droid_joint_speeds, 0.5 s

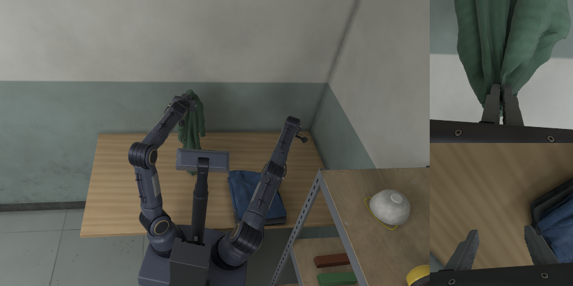R joints 8 70 -6 2 -15 95 -88, 706 -362 212, 15 -4 -99, -95 26 -15, 60. L joints -42 15 -32 82 -34 21 24, 644 185 504, 93 -5 -36, 5 100 0, 4. Torso joints 517. Base. Camera -771 -98 1603, 71 7 -70, 17 -98 8

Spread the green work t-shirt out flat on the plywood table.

[0.00, 0.01, 0.00, -0.02, 0.00, 0.01, 0.00, 0.45, 0.00, -0.01, 0.00, 0.01, 0.00, 0.00, 0.00, 1.00, 0.000, -0.054, 0.139, 0.204]
